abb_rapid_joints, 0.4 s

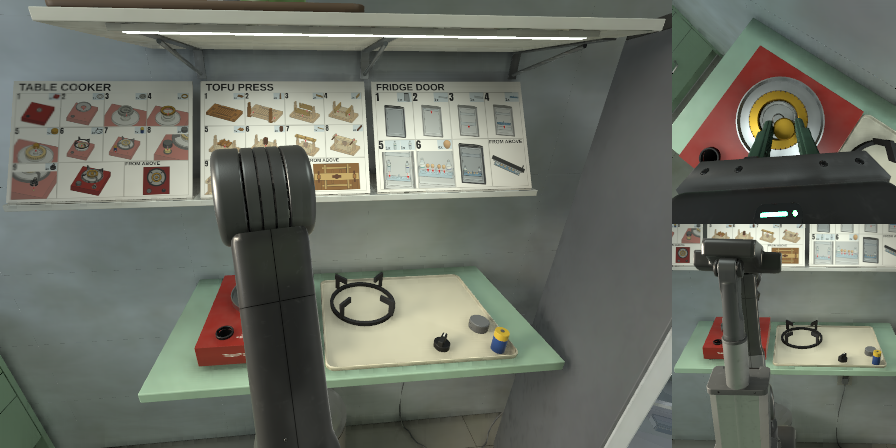R joints -13 33 72 15 52 -33, 664 117 154, 35 28 -89, 63 -77 1, 31. Torso joints 402. Base. Head -5 24. Camera -76 -7 619, 91 -8 -41, -9 -100 0
MoveAbsJ [-12.7,32.9,71.8,14.5,51.8,-33.4], vmax, fine, tool0;
g_MoveTo 30.8;
Set_torso [402.2];
Set_base [0.0,0.0,0.0];
Set_head [-4.9,24.0];

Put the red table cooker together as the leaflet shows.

MoveAbsJ [-14.3,34.7,70.8,14.9,51.0,-33.1], vmax, fine, tool0;
g_MoveTo 21.1;
